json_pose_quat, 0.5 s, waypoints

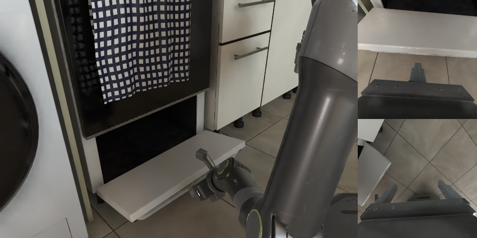R 598 35 464, 0 0 -100, 0 -100 0, 110. L 357 434 148, 48 46 -75, 69 -72 0, 0. Camera -303 452 768, 88 3 -48, 3 -100 -2
{"right": {"position": [0.598, 0.035, 0.464], "rotation": [0.001, 1.000, 0.000, -0.001], "gripper": 0.110}, "left": {"position": [0.357, 0.434, 0.148], "rotation": [0.135, -0.868, -0.347, -0.329], "gripper": 0.000}}

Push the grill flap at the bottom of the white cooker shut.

{"right": {"position": [0.598, 0.036, 0.464], "rotation": [0.000, 1.000, 0.000, 0.000]}, "left": {"position": [0.358, 0.433, 0.138], "rotation": [0.140, -0.859, -0.356, -0.339]}}
